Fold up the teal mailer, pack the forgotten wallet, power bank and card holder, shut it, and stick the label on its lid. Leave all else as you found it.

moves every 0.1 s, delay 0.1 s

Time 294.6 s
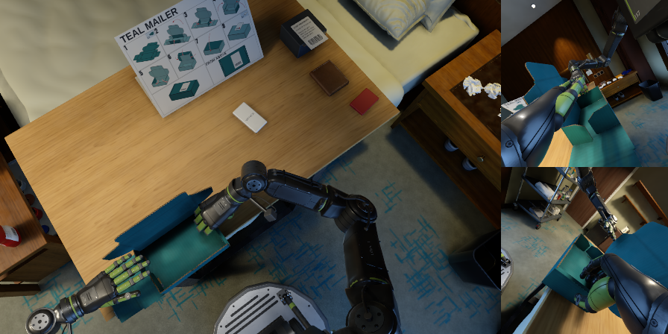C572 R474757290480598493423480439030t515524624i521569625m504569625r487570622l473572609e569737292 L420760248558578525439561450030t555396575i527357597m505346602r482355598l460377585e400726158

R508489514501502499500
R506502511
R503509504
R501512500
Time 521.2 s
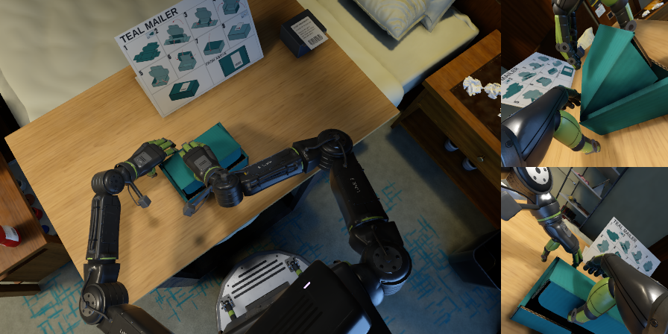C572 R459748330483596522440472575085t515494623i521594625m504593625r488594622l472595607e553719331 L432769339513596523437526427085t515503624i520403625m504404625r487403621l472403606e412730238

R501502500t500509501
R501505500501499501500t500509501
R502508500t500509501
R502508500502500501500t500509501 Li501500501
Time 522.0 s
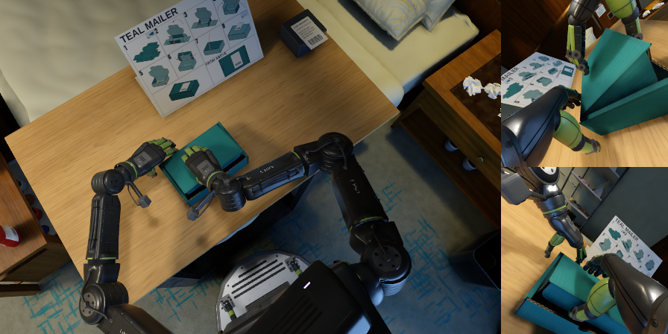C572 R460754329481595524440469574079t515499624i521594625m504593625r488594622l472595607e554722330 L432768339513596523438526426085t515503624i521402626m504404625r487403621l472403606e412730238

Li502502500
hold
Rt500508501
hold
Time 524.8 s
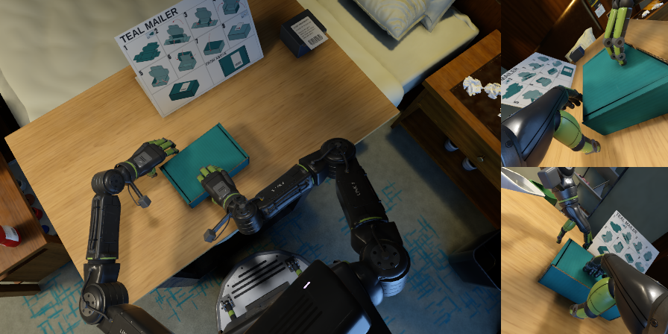C572 R470759317481595524441469574067t515505625i521587625m504587625r488589622l472589609e558727329 L432769339513596523437526427084t515503624i521403625m504404625r487403621l472403606e412730238

R527460518504501502500t500510500i500488500m500488500r500488500l500489500e527476511 L484467499t500495500i500505500m500505500r500506500l500504502
R535472525506502504500t500510500i500488500m500489500r500488500l500489500e542483508 L481460493497501501500t500495500i500505500m500505500r500506500l500504502
R540484529508503505500t500510500i500495500m500496500r500489500l500496500e552492502 L482462486493503502500t500495500i500505500m500505500r500506500l500504501
R542490531510503506500t500508500i500496500m500496500r500494500l500496500e559494497 L480467480490506504500t500495500i500505500m500505500r500506500l500505501
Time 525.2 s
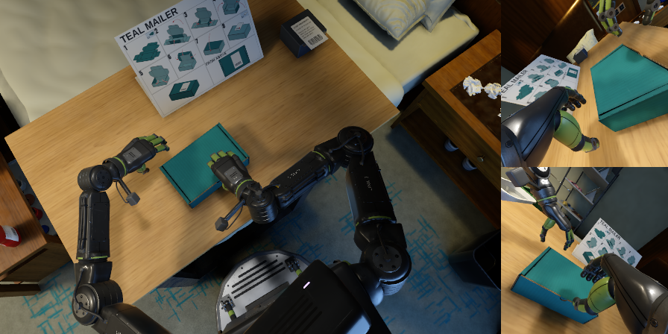C572 R480742324478593530443463573039t515518625i521571625m504572625r488574622l472574610e569718333 L426757338513597522437525427072t515497624i521409625m504410625r487410621l472408608e410724238

R542492532510503506500t500503499i500497499m500498500e560493491 L477473476488508505500t500496500i500505500m500505500r500505500l500506500
R542493532510504506500t500503500i500498500m500497500e562492487 L474478474487508504500t500496500i500505500m500505500r500505500l500506500
R541493532510504506500t500507499i500497500m500499500e559491482 L473480473486507504500t500496500i500505500m500505500r500505500l500505500
R541494532510503506500t500501500i500500501e556491476 L473481472486508505500t500496500i500505500m500505500r500505500l500505500
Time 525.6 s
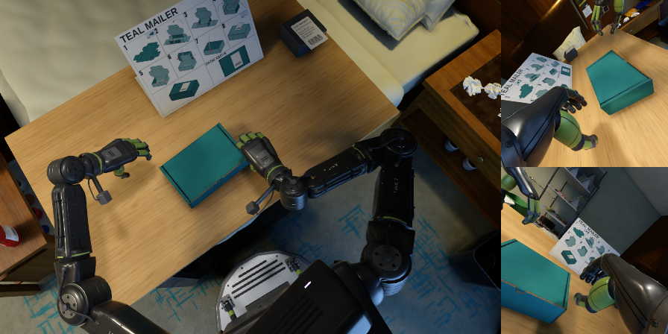C572 R498738339472585544451448570028t515525624i521567625m504568625r488568622l472570610e595715330 L416746328508600505428509431060t515491624i521416625m504416625r487418621l472416609e407713240

R541495533510503506500t500506499i500497500m500498500e554489473 L475482474487508505500t500496500i500505500m500505500r500505500l500506500
R540498534510503506500t500498500i500501500m500499500e545488472 L485488484492505503500t500496500i500505500m500505500r500505500l500505500
R539500536510504507500e538488473 Lt500496500i500505500m500505500r500504500l500505500
R537501537510504507500m500501500 L500500498499500500500t500496500i500505500m500505500r500504500l500505500
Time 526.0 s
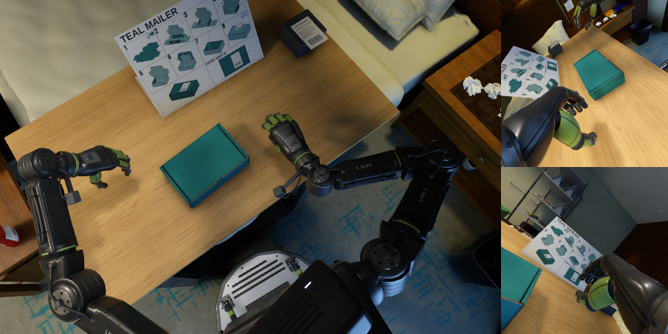C572 R515736354467575557459434563021t515530624i521565625m504567625r488568622l472570610e618710319 L406739318502599488422494438050t515487624i521422625m504422625r487424621l472423609e407704243

R536502538510503506500 Lt500496500i500505500m500505500r500504500l500505500
R537502538511503506500 Lt500495500i500505500m500505500r500504500l500505500
R536503537511504506500 Lt500495500i500505500m500505500r500504500l500505500
R535503537510504506500 Lt500495500i500505500m500505500r500504500l500505500
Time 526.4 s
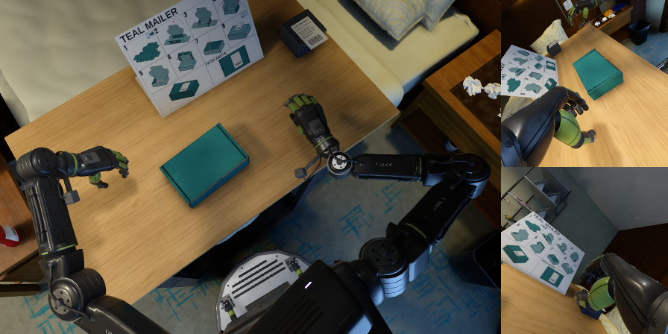C572 R531737371464562569469422554026t515527624i521567625m504567625r488568622l472570610e629706309 L406739318502599487422493438038t515482624i521428625m504428625r487429621l473428609e407704243

R535502538510503506500 Lt500495500i500505500m500505500r500504500l500505500
R535502538510503507500 Lt500495500i500505500m500505500r500504500l500505500
R533502535510503506500 Lt500495500i500505500m500505500r500504500l500505500
R521501521506502504500 L500499499t500495500i500505500m500505500r500504500l500505500
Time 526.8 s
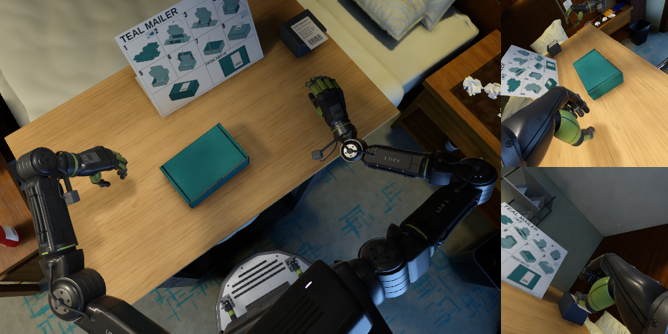C572 R546738388462548579478412543026t515527624i521567625m504568625r488568622l472570610e631706307 L406739318502599487422493438026t515476624i521434625m504435625r487434621l473435609e407704243

Lt500495500i500505500m500505500r500504500l500505500
Lt500495500i500506500m500505500r500504500l500505500
Lt500495500i500506500m500505500r500504500l500505500
R499498499 Lt500495500i500506500m500506500r500504500l500505500
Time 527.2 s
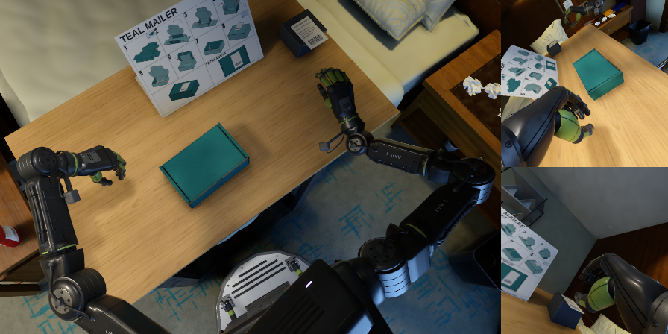C572 R552738394462542582482409538026t515527624i521567625m504568625r488568622l472570610e631707307 L406739318502599487422493438014t515470625i521441626m504441626r487439621l473441609e407704243

Lt500495500i500506500m500506500r500504500l500505500
L499499499t500495500i500505500m500506500r500504500l500503500
L499500498t500495500r500504500
Lt500495500r500504500
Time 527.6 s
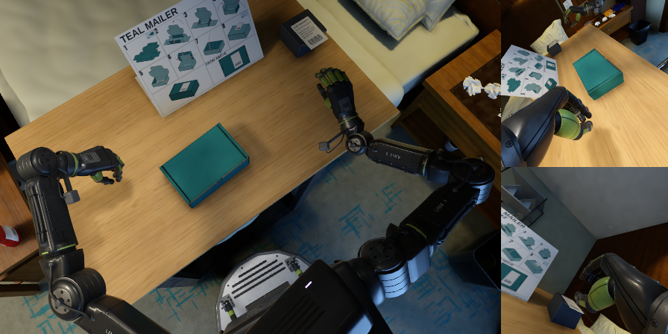C572 R551738394462542582482409539026t515527624i521567625m504568625r488568622l472570610e631707307 L406739318502599487422493438001t515464625i521447626m504448626r487444621l472447609e407704243

L499499498t500494500r500504500
Lt500496499i500503499m500501499
Lt501493497i500505498
Lt500495498i500504498
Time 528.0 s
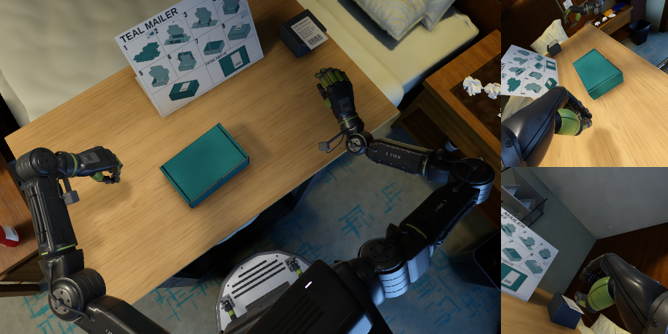C572 R551738394462542582482409539026t515527624i521567625m504568625r488568622l472570610e631707307 L405739318502599487422493438000t515459625i521448626m504450626r487448621l473447609e407704243

Lt500496499
Li499503499
B500496502
B499487506
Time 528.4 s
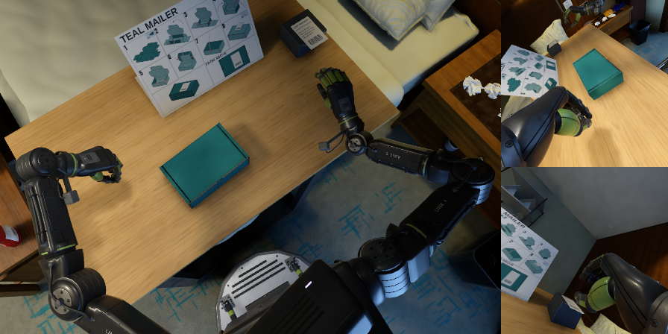C572 R551738394462542582482409539026t515527624i521567625m504568625r488568622l472570610e630707307 L405739318502599487422493438000t515459624i521449626m504450625r487449621l473447609e407704243

B499475512
Li500503499 B499463517
B499454521
B498447524
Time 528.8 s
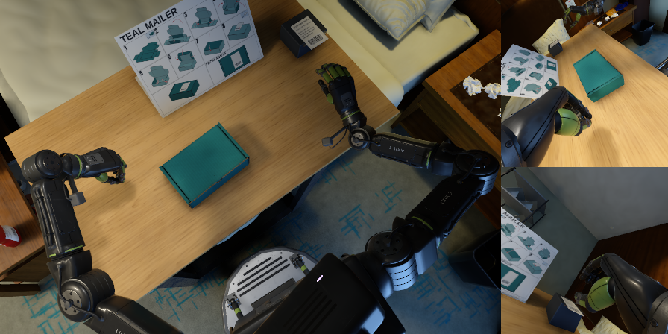C572 R553738398459542581481409538026t515527624i521567625m504568625r488568622l472570610e636707315 L410739318503599487424494435000t515459624i521449626m504450625r487449621l473447609e415704244

B498443526
B498442527
B499442527
B499446525
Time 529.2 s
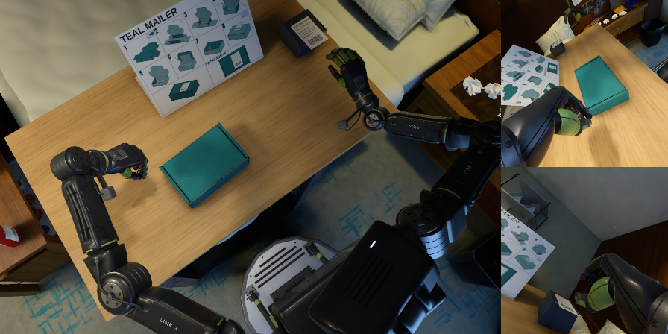C572 R562738412453542578478409536026t515527624i521567625m504568625r488568622l472570610e650707334 L425739321504599487429493430000t515459624i521449626m504450625r487449621l473447609e435704247

B499451523
B499459519
B499469515
B499480509
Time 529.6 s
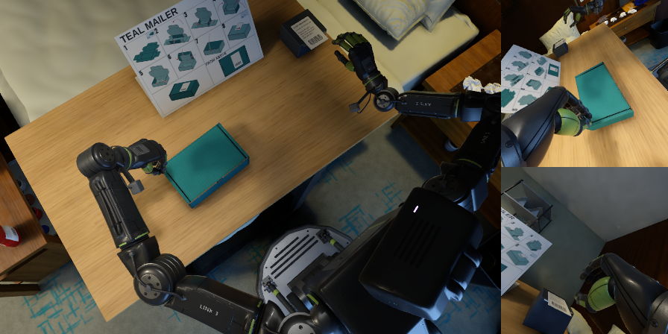C572 R567739425448543574476410535026t515527624i521567625m504568625r488568622l472570610e660707353 L437739324504599487434493425000t515459624i521449626m504450625r487449621l473447609e451704251

B499492504
hold
hold
hold
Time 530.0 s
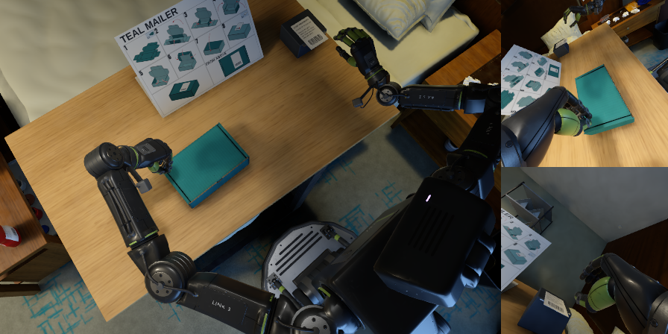C572 R568738427447542573475409534026t515527624i521567625m504568625r488568622l472570610e663707358 L440739324505599487435493424000t515459624i521449626m504450625r487449621l473447609e456704251

hold
hold
hold
hold
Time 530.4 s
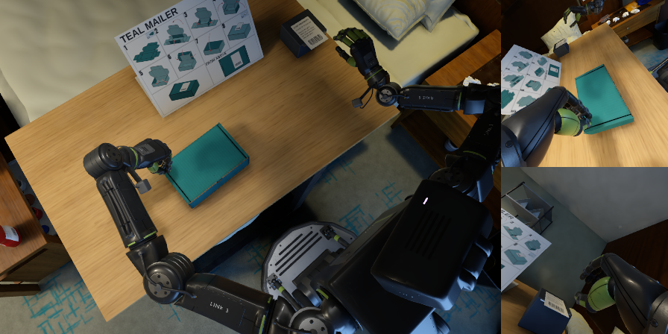C572 R568738427447542573475409534026t515527624i521567625m504568625r488568622l472570610e663707358 L440739324505599487435493424000t515459624i521449626m504450625r487449621l473447609e456704252

hold
hold
hold
hold
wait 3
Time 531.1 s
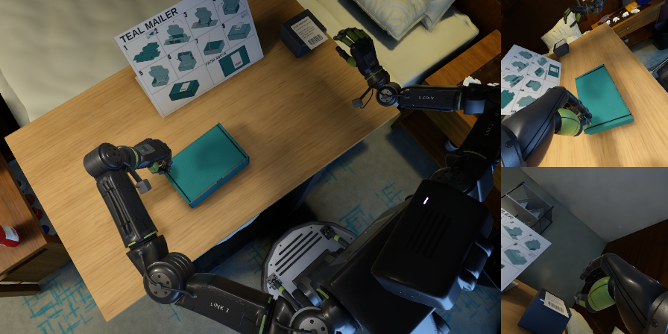C572 R568738427447542573475409534026t515527624i521567625m504568625r488568622l472570610e663707358 L440739324505599487435493424000t515459624i521449626m504450625r487449621l473447609e456704252

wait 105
R498517503
R495534508
R491542513
R488536517
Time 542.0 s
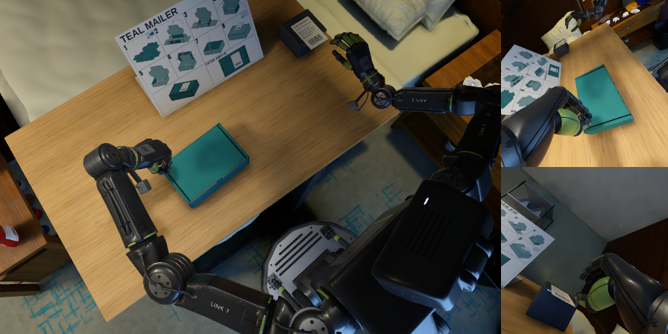C572 R567748430447542573475409534026t515527624i521567625m504568625r488568622l472570610e659711359 L440739324505599487435493424000t515459624i521449626m504450625r487449621l473447609e456704252

R484526523500501500500
R481516527
R484506522
R489500513
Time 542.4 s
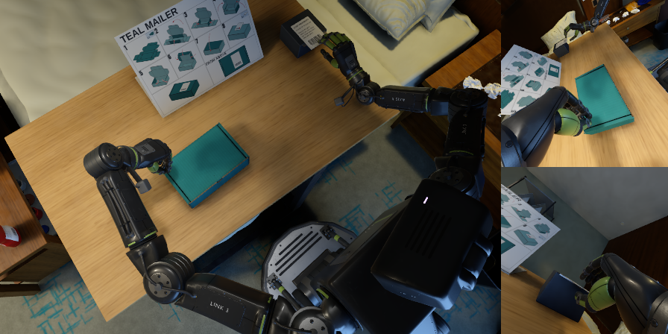C572 R559759441447542573475409535026t515527624i521567625m504568625r488568622l472570610e648722363 L440739324505599487435493424000t515459624i521449626m504450625r487449621l473447609e456704252

R495498505
R499498501
hold
Rt500504500i500495500m500496500r500494500l500494500
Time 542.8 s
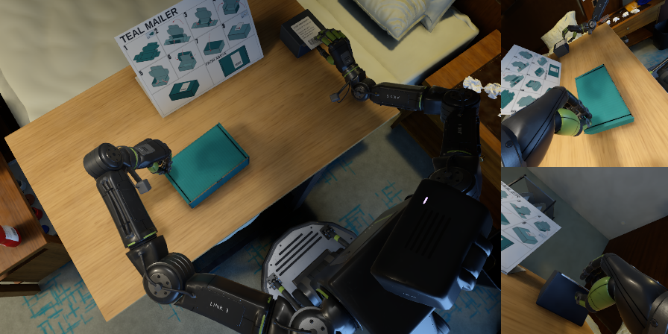C572 R558759443447542573475409535026t515527624i521567625m504568625r488568622l472570610e644724364 L440739324505599487435493424000t515459624i521449626m504450625r487449621l473447609e456704252

R500498499
Ri500495500m500496500r500494499l501494500
Rt500503500i500495500m500496500r500494499l501494500
Rt500503500i500495500m500496500r500494500l500494500
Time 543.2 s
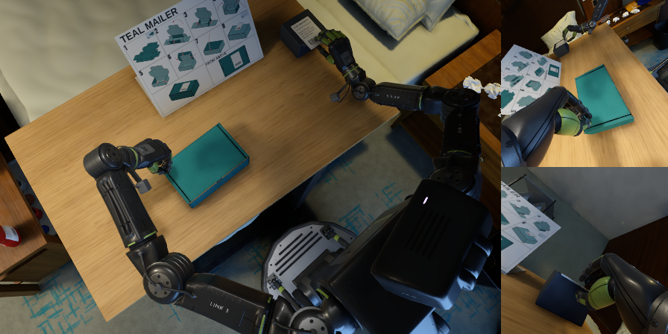C572 R557759443447542574475409535017t515531624i521562625m504563625r488562622l472564610e644724364 L440739324505599487435493424000t515459624i521449626m504450625r487449621l473447609e456704252

Ri500494500m500496500l500494500
Rt500503500i500494500m500495500r500495500l500494500
Rt500503500i500494500m500495500r500494500l500494500
Rt500504500i500494499m500495500
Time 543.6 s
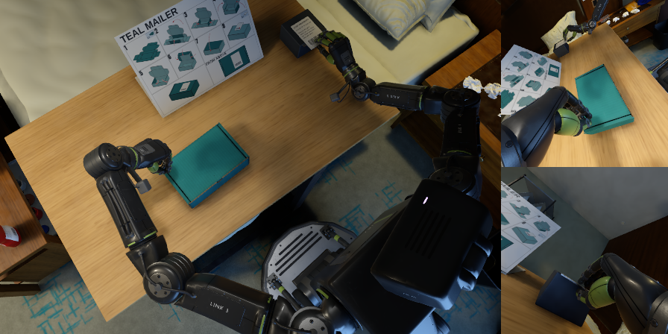C572 R558759443447542574475409535008t515534624i521555626m504558625r488555622l472556610e644724364 L440739324505599487435493424000t515459624i521449626m504450625r487449621l473447609e456704252

Rt500504500i500498499m500495500
Rt500504500m500495500
Rt500504500
Rt500502499i500497499m500500499r500496500l500497500
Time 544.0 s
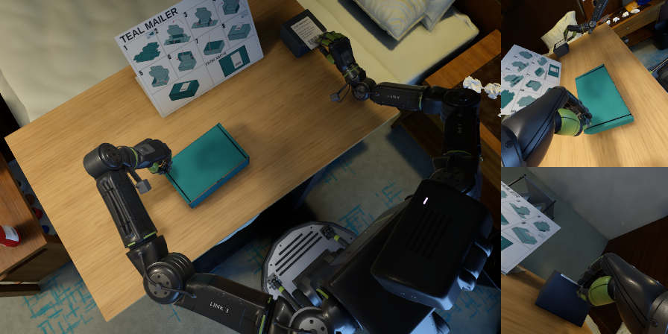C572 R558759443447542574475409534001t515537625i521553625m504553626r488552622l472553610e644724364 L440739324505599487435493424000t515459624i521449626m504450625r487449621l473447609e456704252

Rt500506498i500495499m500499499
Rt501508497i500494498m500498498r500498499
Rr501497498l501498499
hold
Ri499495499r500498499
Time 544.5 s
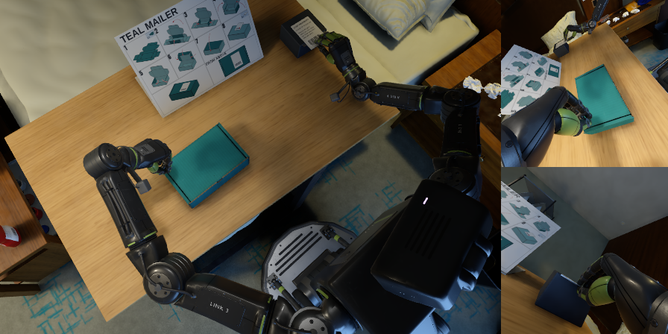C572 R558759443447542574475409534000t515538624i521552625m504553625r487551622l473549609e644724364 L440739324505599487435493424000t515459624i521449626m504450625r487449621l473447609e456704252

Rr500498499
Rm500498500
hold
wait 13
R502485496e506490501
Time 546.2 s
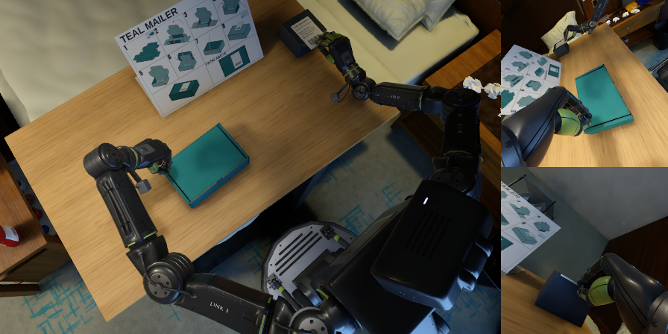C572 R558759443447542574475409534000t515538624i521552626m504552625r487550622l473549609e644724364 L440739324505599487435493424000t515459624i521449626m504450625r487449621l473447609e456704252

R504470493e514482500
R507462489e519479498
R509462487
R509464486t500505498i500495498
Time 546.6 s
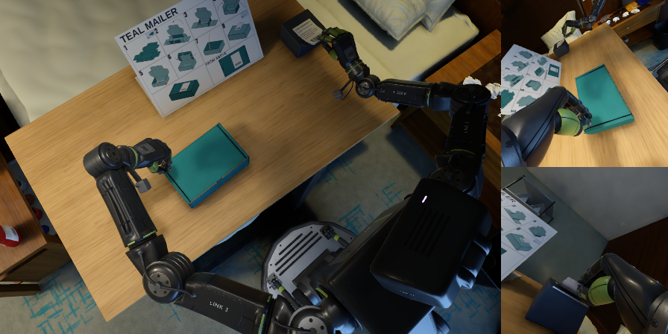C572 R559749441447543574475409535000t516540624i521551626m504552625r487549621l473549609e649717364 L440739325505599487435493424000t515459624i521449626m504450625r487449621l473447609e456704251

R510465486
R510466485
R509469486
R506480490
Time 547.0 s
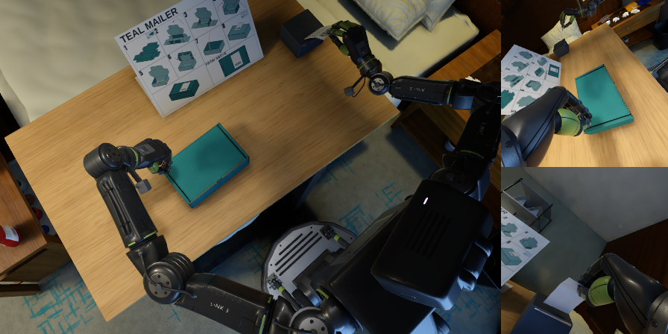C572 R563735435448543574475410535000t515539623i521550625m504552625r487549621l473549609e658709360 L440739324505599487435493424000t515459624i521449626m504450625r487449621l473447609e456704252

R502492496
hold
hold
hold
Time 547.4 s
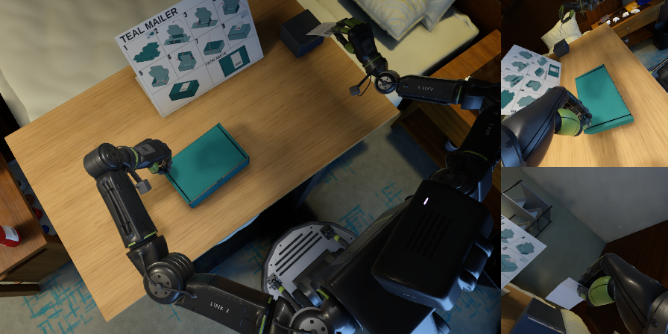C572 R565730433447543574475410535000t515539623i521550625m504552625r487549621l473549609e661706359 L440739324505599487435493424000t515459624i521449626m504450625r487449621l473447609e456704252

hold
R500498497
hold
R500498498
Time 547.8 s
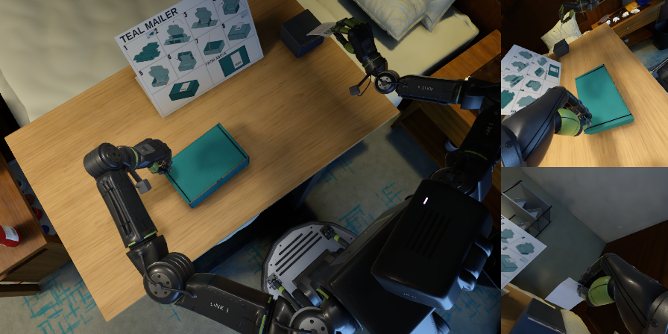C572 R565730433447542574475409535000t515539623i521550625m504552625r487549621l473549609e661706359 L440739324505599487435493424000t515459624i521449626m504450625r487449621l473447609e456704252

R500498499
hold
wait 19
Rt500505499m500498498
hold
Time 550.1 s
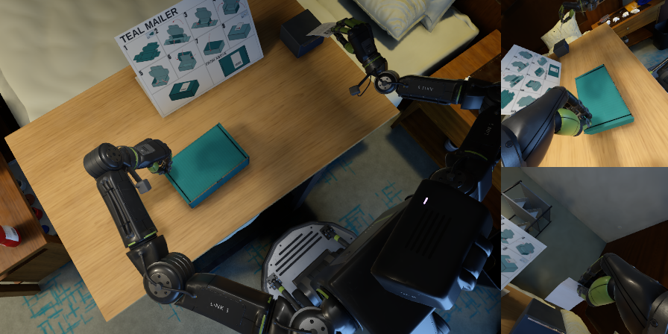C572 R565730433447542574475409535000t515539623i521550625m504552625r487549621l473549609e661706359 L440739324505599487435493424000t515459624i521449626m504450625r487449621l473447609e456704252

hold
hold
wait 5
Ri499494498m501498500
hold
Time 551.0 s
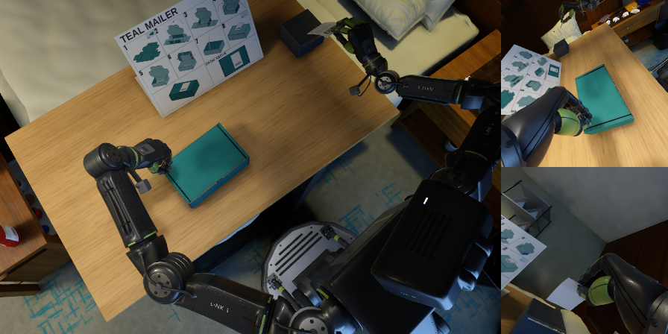C572 R565730433447542574475409535000t515539624i521550625m504552624r487549621l473549609e661706359 L440739324505599487435493424000t515459624i521449626m504450625r487449621l473447609e456704252

hold
Rt500507498
hold
hold
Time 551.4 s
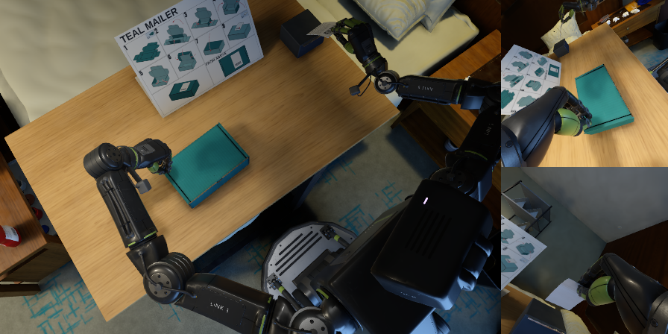C572 R565730433447542574475409535000t515539624i521550625m505552625r487549621l473549609e661706359 L440739324505599487435493424000t515459624i521449626m504450625r487449621l473447609e456704252

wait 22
Rt501507498
R492499490
R477499475
R466500465500499500500
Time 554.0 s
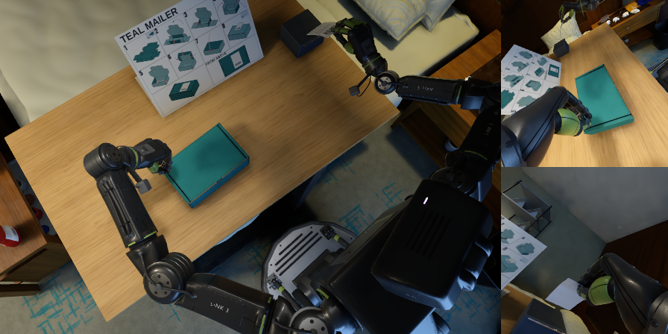C572 R564730432447542574475409535000t515539624i521550625m505552625r487549621l473549609e661707359 L440739324505599487435493424000t515459624i521449626m504450625r487449621l473447609e456704252

R463500462
R463500461500499499500e478513511
R463500461e475513512
R463500462500499500500
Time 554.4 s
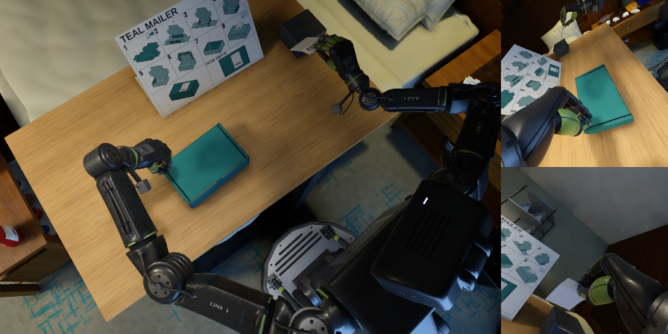C572 R549730416447543573475410535000t515539624i521550625m505552625r487549621l473549609e654712363 L440739324505599487435493424000t515459624i521449626m504450625r487449621l473447609e456704252

R464501462499499500500
R464501462499499499500
R464500462e462519508
R464500462500499500500e459519506
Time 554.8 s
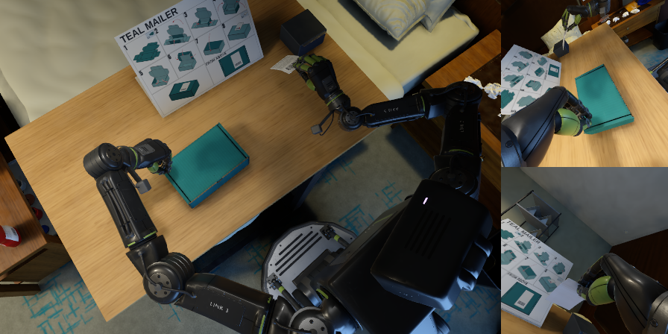C572 R533731400446544572474410535000t515539624i521550625m505552625r487549621l473549609e641720367 L440739324505599487435493424000t515459624i521449626m504450625r487449621l473447609e456704252

R464499461500499500500e457520503
R465501462e456521499
R464500463500499500500e454518497
R464500463499498500500e453516494
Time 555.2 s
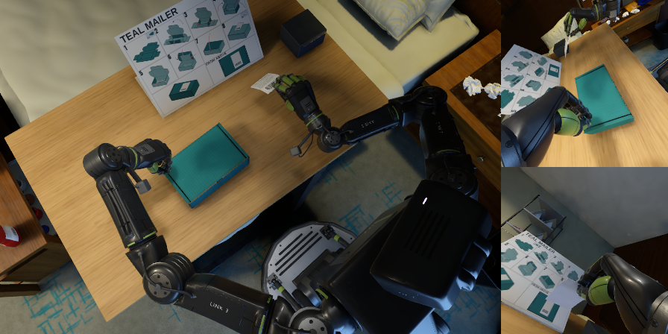C572 R517732384446544571473410535000t515539624i521550625m505552625r487549621l473549609e622729368 L440739324505599487435493424000t515459624i521449626m504450625r487449621l473447609e456704252

R464500462e452515491
R465500462500499499500e452514487
R465500462500499499500e452512484
R465500462e453510481
